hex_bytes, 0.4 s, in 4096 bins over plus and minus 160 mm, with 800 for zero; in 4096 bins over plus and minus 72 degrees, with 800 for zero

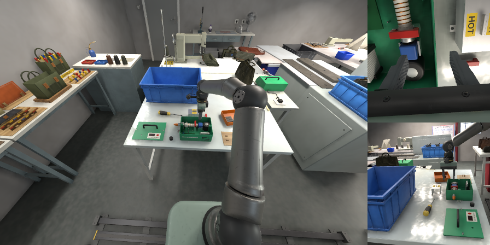R 115 596 649, 0 100 0, 5 0 100, 60. Base. Camera 704, 0 72 69, 100 0 0

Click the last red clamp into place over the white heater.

5B5B1988980080080073A800800800
